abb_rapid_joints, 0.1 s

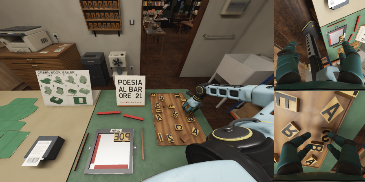R joints 33 99 -68 94 97 -55 92, 317 -560 65, 0 1 -100, -14 -99 -1, 42, tips 19 -29 131, 19 29 131, -19 29 131, -19 -29 131. L joints 95 119 -71 117 -57 109 -36, 245 432 350, 0 -39 -92, 72 -64 27, 112, tips 19 66 131, 19 -66 131, -19 -66 131, -19 66 131. Torso joints 800. Base. Camera 125 -35 654, 65 -30 -70, -42 -91 0
T_ROB_R: MoveAbsJ [32.7,98.9,-68.0,94.0,97.0,-55.0,92.4], vmax, fine, tool0;
T_ROB_R: g_MoveTo 41.6;
T_ROB_R: Set_thumb [18.6,-28.8,130.8];
T_ROB_R: Set_index [18.6,29.0,131.2];
T_ROB_R: Set_middle [-18.6,29.1,131.0];
T_ROB_R: Set_ring [-18.6,-28.6,131.1];
T_ROB_L: MoveAbsJ [94.5,118.6,-71.3,117.1,-56.7,109.5,-35.7], vmax, fine, tool0;
T_ROB_L: g_MoveTo 111.7;
T_ROB_L: Set_thumb [18.6,66.1,131.0];
T_ROB_L: Set_index [18.6,-66.1,131.0];
T_ROB_L: Set_middle [-18.6,-66.1,131.0];
T_ROB_L: Set_ring [-18.6,66.1,131.0];
Set_torso [800.2];
Set_base [0.0,0.0,0.0];

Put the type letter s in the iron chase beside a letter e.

T_ROB_R: MoveAbsJ [32.3,98.0,-68.6,89.0,98.9,-54.3,95.3], vmax, fine, tool0;
T_ROB_R: g_MoveTo 41.3;
T_ROB_R: Set_thumb [18.6,-29.4,130.8];
T_ROB_R: Set_index [18.6,28.9,131.2];
T_ROB_R: Set_middle [-18.6,29.3,130.9];
T_ROB_R: Set_ring [-18.6,-28.4,131.0];
T_ROB_L: MoveAbsJ [94.5,118.6,-71.3,117.1,-56.8,109.5,-35.7], vmax, fine, tool0;
